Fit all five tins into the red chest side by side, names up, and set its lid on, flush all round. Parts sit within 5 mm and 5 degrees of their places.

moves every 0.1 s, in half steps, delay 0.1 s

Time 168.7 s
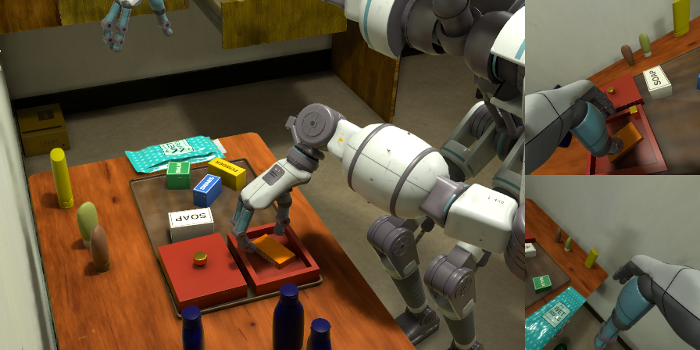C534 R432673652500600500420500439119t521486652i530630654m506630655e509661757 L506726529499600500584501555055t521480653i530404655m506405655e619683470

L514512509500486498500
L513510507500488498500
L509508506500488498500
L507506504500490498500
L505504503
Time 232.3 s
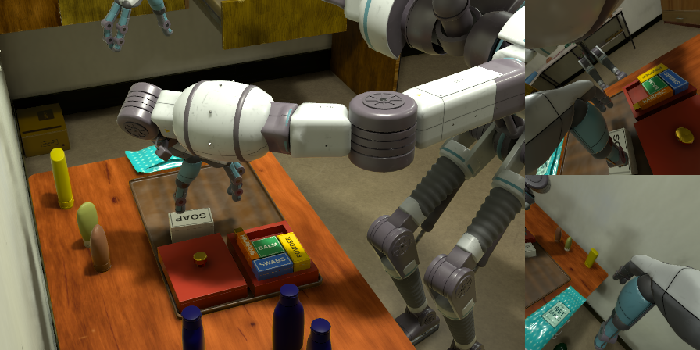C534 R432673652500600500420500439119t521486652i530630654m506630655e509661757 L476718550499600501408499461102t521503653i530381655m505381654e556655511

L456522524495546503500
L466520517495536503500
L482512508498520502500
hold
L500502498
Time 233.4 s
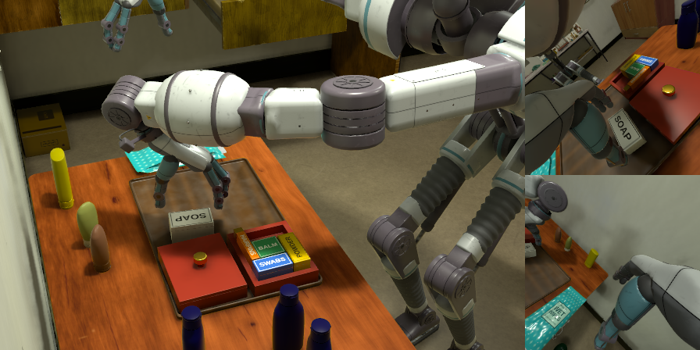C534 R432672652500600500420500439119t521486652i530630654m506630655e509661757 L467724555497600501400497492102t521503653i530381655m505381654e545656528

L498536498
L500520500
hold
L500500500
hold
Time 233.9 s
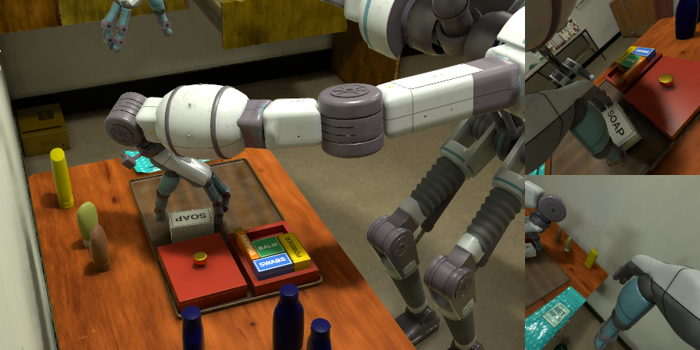C534 R432673652500600500420500439119t521486652i530630654m506630655e509661757 L467732555496600501400497492102t521503653i530381655m505381654e545660528

Lt500498500i500502500m500502500
Lt500494500i500505500m500505500
Li500505500m500505500
Lt500495500i500505500m500505500
Lt500495500i500505500m500505500
Lt501500500i499500500m500505500
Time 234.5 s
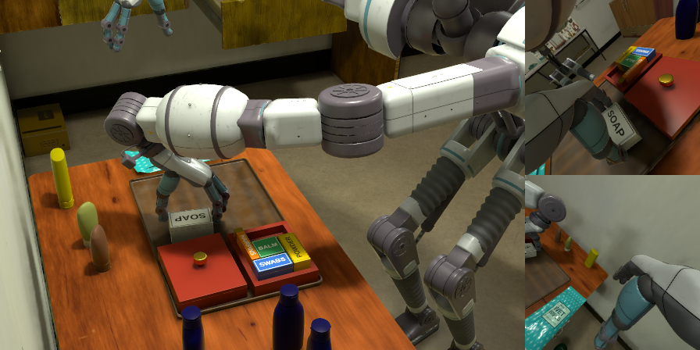C534 R432673652500600500420500439119t521486652i530630654m506630655e509661757 L467732555496600501400497492092t521498653i530386655m506386654e545660528

Li500499500m500505500
Lt500495500i500504500m500501500
Lt500484501i500510501m500503500
Lt500474500i500516501m500506500
L500496500t501472499i500517500m500508499
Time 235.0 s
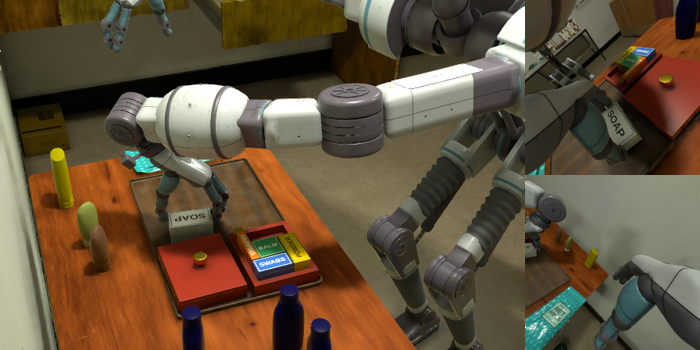C534 R432673652500600500420500439119t521486652i530630654m506630655e509661757 L467732555496600501400497492088t521497653i530387654m506390655e545660528

L502474500i500518500m500509499
L506450499
L524432493i499518500e519456467
L543428489500498500500e531450447
L568444479500494500500e548438428
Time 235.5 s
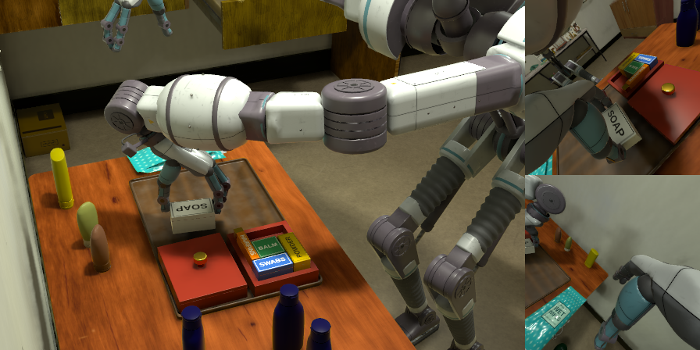C534 R432673652500600500420500439119t521486652i530630654m506630655e509661757 L469724554496600500400496493086t521495653i530388655m505390655e547655525

L587470473500490500500e563448413
L597486467500488498500e572466409
L601498468502488498500e576488410
L598504469502488498500e573474423
L592506472502490498500e570462437
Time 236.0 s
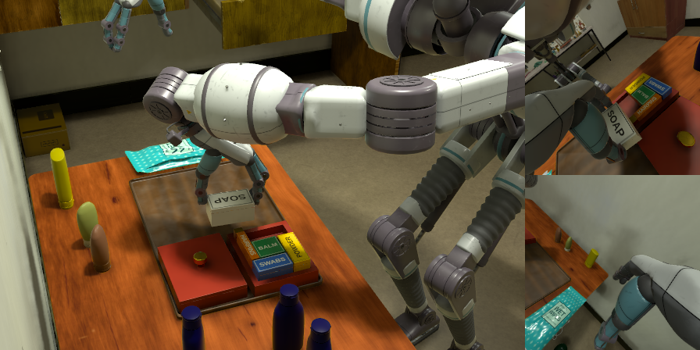C534 R432673652500600500420500439119t521486652i530630654m506630655e509661757 L491716547495600499401495484086t521495653i530388655m505390655e564644503

L572506478503492496500e552476456
L550506486501494496500e537494469
L526504493e517500485
Le507498495
hold
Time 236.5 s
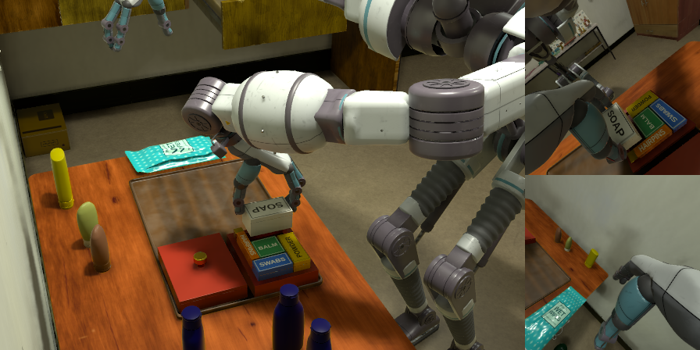C534 R432672652500600500420500439119t521486652i530630654m506630655e509661757 L508717542496600499403496478086t521495653i530388655m505390655e577639491

hold
L500506500500498498500
L500510500501498496500
L500516502500498498500
L498518500
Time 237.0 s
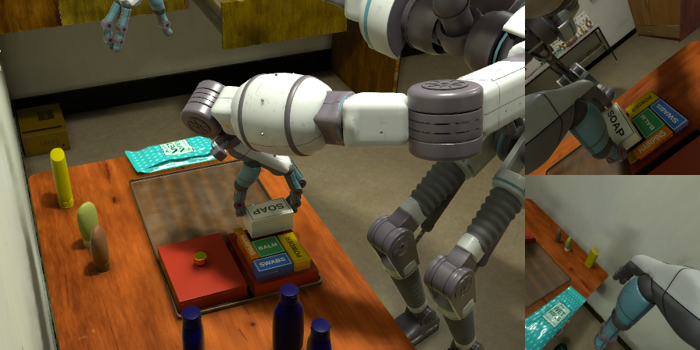C534 R432673652500600500420500439119t521486652i530630654m506630655e509661757 L508718542498600500403498477086t521495653i530388655m505390655e576639492

L498516498
L499512496
L499512494
L499512494
L499512496e495500503
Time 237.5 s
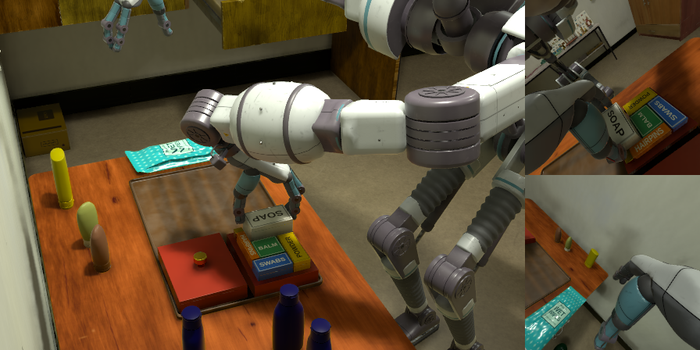C534 R432673652500600500420500439119t521486652i530630654m506630655e509661757 L507722542498600500403498477086t521495653i530388655m505390655e576642491

L498512498
L500514500500500502500
L504516503499500504500
L504512503496500507500
L504508503496500507500
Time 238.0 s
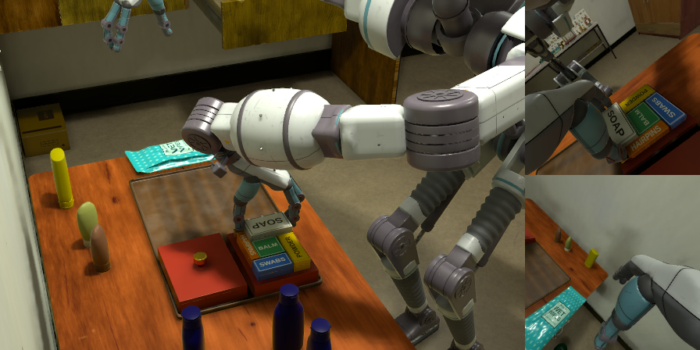C534 R432673652500600500420500439119t521486652i530630654m506630655e509661757 L507726541497600499403497477086t521495653i530388655m505390655e576644491

L504508503496500507500
L502508502499500506500
L502508502499500504500
L502508500500500502500
hold
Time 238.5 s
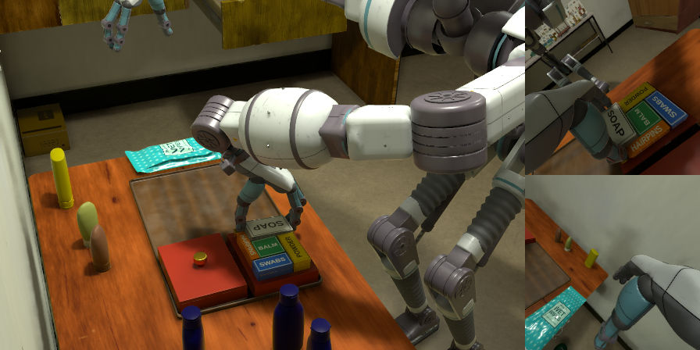C534 R432672652500600500420500439119t521486652i530630654m506630655e509661757 L508728542490599496403489477086t521495653i530388655m505390654e578643489

hold
Lt501480500i500513501m501506500
Lt500493500i500504500m500502500
Lt500501500i500499500m500499500
hold
Lt500501500m500499500
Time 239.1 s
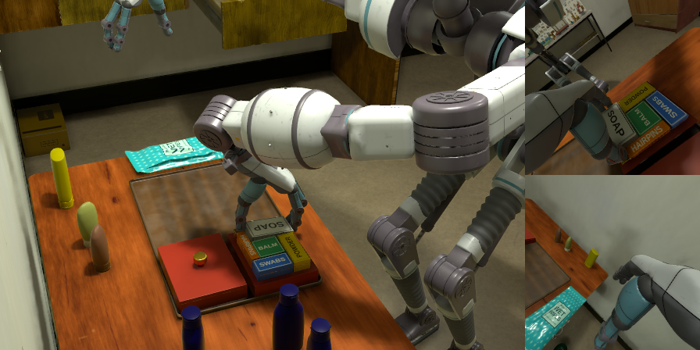C534 R432672652500600500420500439119t521486652i530630654m506630655e509661757 L508728542488599496404488477089t521497653i530386655m505389655e579643489

Lt500501500i500499500
L498502500t500503500i500497500m500497500
L498496500t500506500i500494500m500493500
L498472500t500506500i500496500m500494500e499482504
L495448497500498498500i500499500e503466505
L473448482502482498500t501500500e499476506
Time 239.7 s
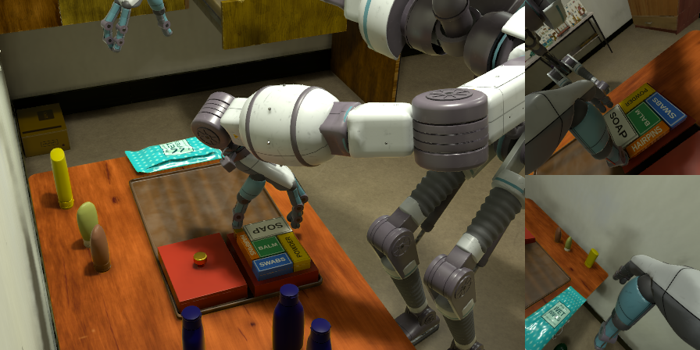C534 R432673652500600500420500439119t521486652i530630654m506630655e509661757 L508724541489599496403489477102t521503653i530381655m505382655e579642489

L450466465503462496500t500499500i500501500e490498508
L436488452506450493500e484520509
L431496447506446493500e483520511
L432500445505444495500e481522512
L433500447505442497500e481524512
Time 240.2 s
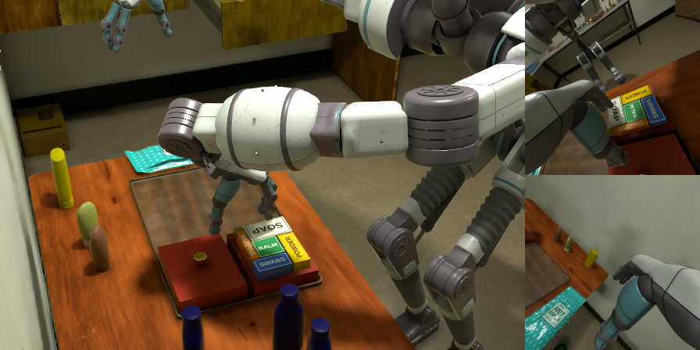C534 R432673652500600500420500439119t521486652i530630654m506630655e509661757 L493718531496600497419495441101t521503653i530382655m505382655e576641492

L433506449505442497500e479532514
L433512449505444497500e478532516
L444516458505452497500e483528515
L458512467502464498500e487520512
L479508481500482500500
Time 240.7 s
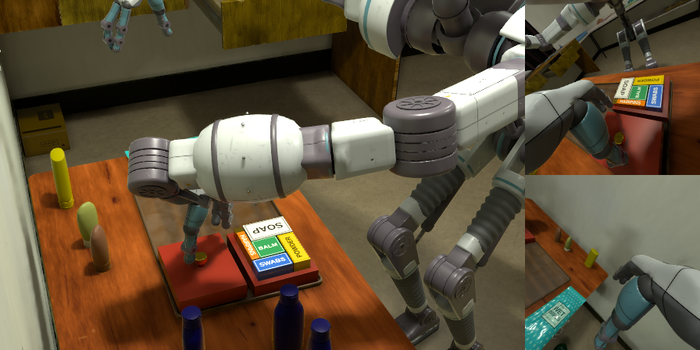C534 R432673652500600500420500439119t521486652i530630654m506630655e509661757 L477720518502600502456502410101t521503653i530382655m505382655e569649496

L493502494500494502500
hold
hold
L500508500t500498500i500501500m500502500
L500512500500502502500t500494500i500505500m500505500
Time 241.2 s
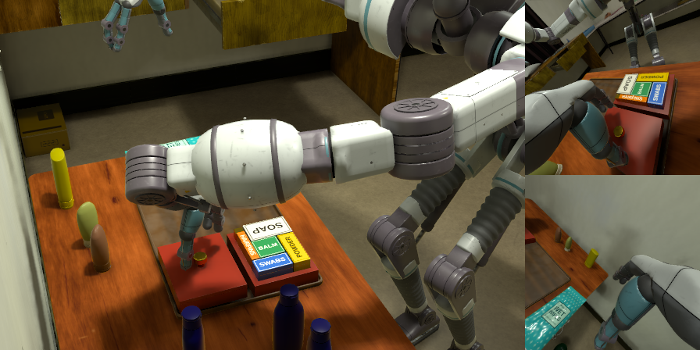C534 R432673652500600500420500439119t521486652i530630654m506630655e509661757 L476720517501600502461502408101t521503653i530382655m505382655e568651497

L502518500t500491500i500508500m500508500
L502518500498500502500t500490500i500510500m500510500
L500520500t500489500i500510500m500511500
L500520500t500489500i500511500m500511500
L500520500t500489500i500511500m500511500
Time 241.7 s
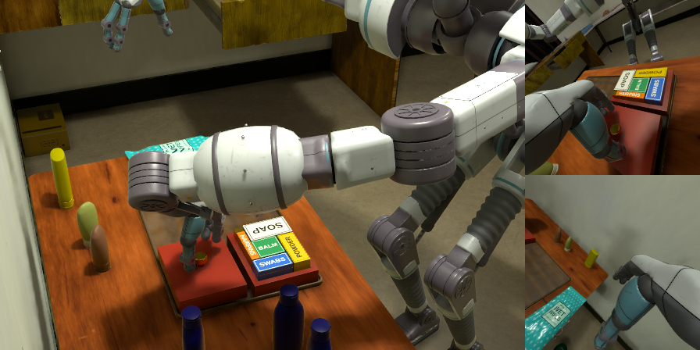C534 R432673652500600500420500439119t521486652i530630654m506630655e509661757 L476725517500600500461501408074t521489653i530395655m506395655e569653497

L500516500t500490500i500511500m500511500
L500514500t500491500i500511500m500511500e498502502
L500514500t500491500i500505500m500505500e498502502
L500512500t500498500i500505500m500505500e496504501
L500510500t500498500i500503500
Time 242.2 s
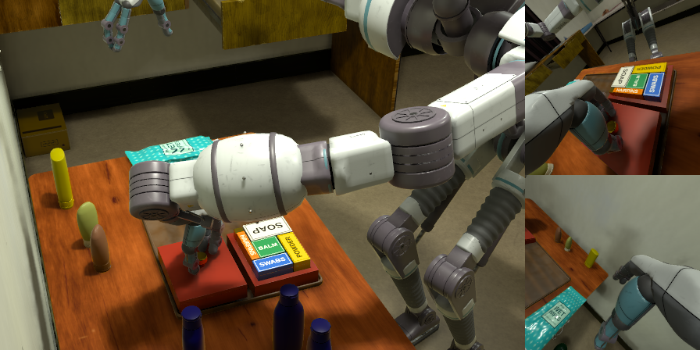C534 R432673652500600500420500439119t521486652i530630654m506630655e509661757 L476729517500600501461501408044t521474653i530410655m506410655e568655497

Lt500501500i500501500m500501500
Lt500495499i500504499m500502499
Lt501489498i500507499m500504499
Lt501486498i500509499m500505499
Lt500502501i500499501m500500501
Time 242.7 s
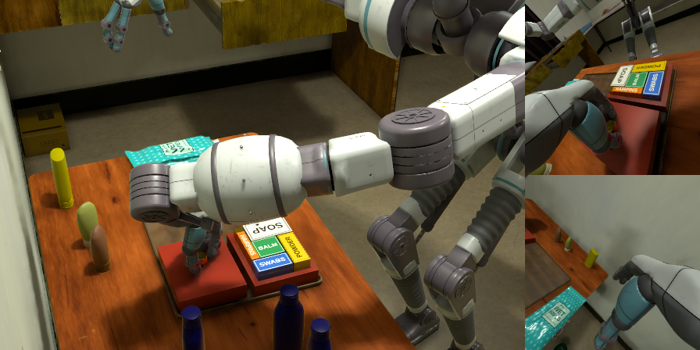C534 R432673652500600500420500439119t521486652i530630654m506630655e509661757 L476730517500600501461501408031t522467652i530417654m506415654e568655497

Li500499501m500502501
Lt499507501i500502500m500504500
Li500505500m500505500
Li500505500m500505500
Li500504500m500505500
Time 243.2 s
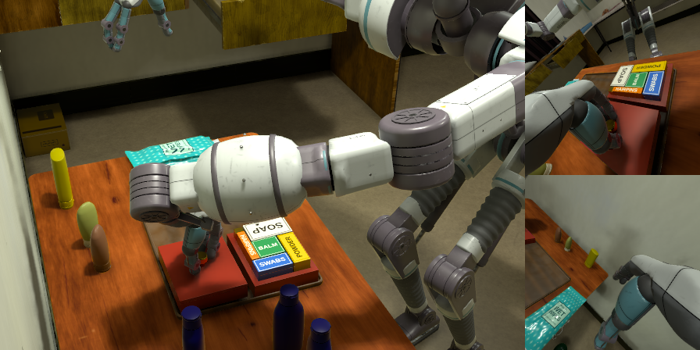C534 R432673652500600500420500439119t521486652i530630654m506630655e509661757 L476730517500600501461501408031t521472653i530421654m506420654e568655497

Li500505500m500505500
Li500505500m500505500
Li500499500m500505500
Li500498500m500505500
Lm500502500
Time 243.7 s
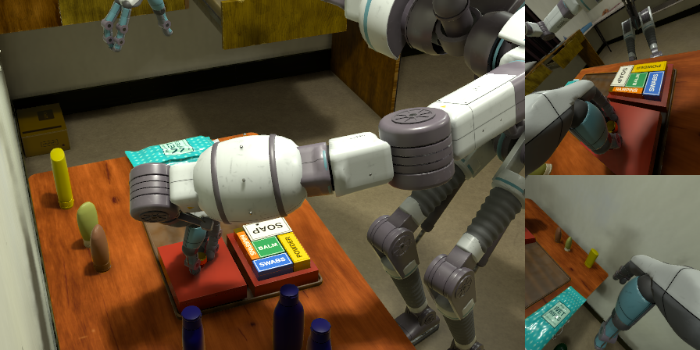C534 R432673652500600500420500439119t521486652i530630654m506630655e509661757 L476730517500600501461501408026t521472653i530424655m506427655e568655497

Lt500492499i500507499m500502499
Lt501482496i500513496m501504497
Lt502473493i499518494m501508496
L500496500t502480495i499512495m500506497
L500480500i499513495m500507497
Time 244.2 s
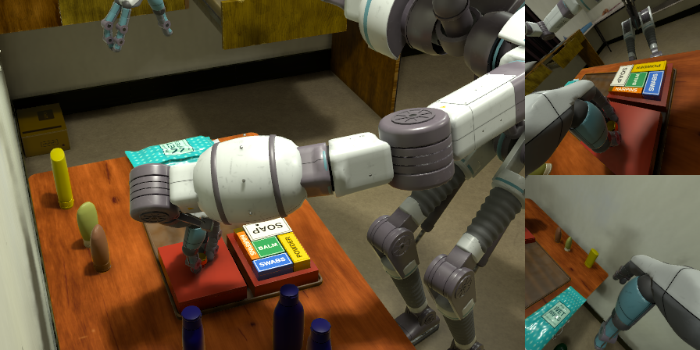C534 R432673652500600500420500439119t521486652i530630654m506630655e509661757 L476730517500600500461501408018t521466652i530428654m506429654e568655497

L500462502t502479494i500514495m500508497
L500448502t502476493i500516494
L502440500t503473492i500518494m501509497e502468498
L506440501m501509496e509464496
L509448504t503471491i499519493m501511495e512470492
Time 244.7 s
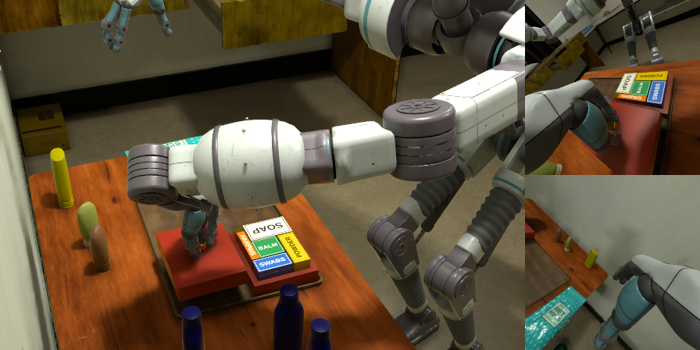C534 R432673652500600500420500439119t521486652i530630654m506630655e509661757 L476719517500600500461500408017t522466653i531429654m506429654e569651496

L519464506e517476485
L523480507
L518492504
hold
L500498500
